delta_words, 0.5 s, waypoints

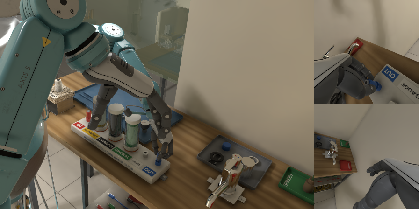R -20 305 404, 0 100 0, 100 0 2, 96, tips 15 -12 123, 21 106 124, 4 106 125. L 79 695 771, 0 100 0, -67 0 74, 10, tips 15 -32 124, 24 -56 126, 6 -59 125. Base. Camera 771, 5 53 84, 99 -10 0

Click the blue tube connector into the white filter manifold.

R right 0 L left 1 down 5 near 2 tipaway 5 tipright 2 close 10t503474489i496516493m500512493 B500500500
